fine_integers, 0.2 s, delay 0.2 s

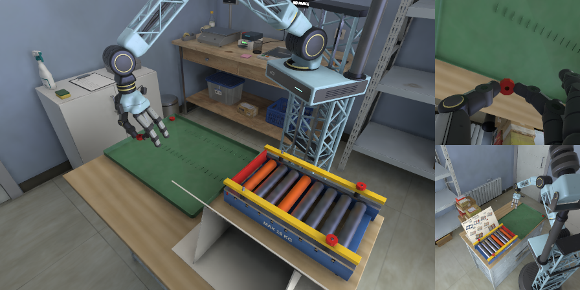R 842 96 183, -3 3 -100, -75 66 4, 21, tips 0 -24 175, 30 96 176, 0 20 177, -30 95 176. Base. Camera 860 931 715, -30 -74 -60, -93 38 0
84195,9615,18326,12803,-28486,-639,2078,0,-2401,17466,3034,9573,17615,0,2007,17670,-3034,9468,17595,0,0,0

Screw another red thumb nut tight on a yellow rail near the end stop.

76616,19309,18364,18099,-25281,-682,584,0,154,16337,3034,9643,17563,0,-1809,15685,-3034,9430,17612,-11,15,-1
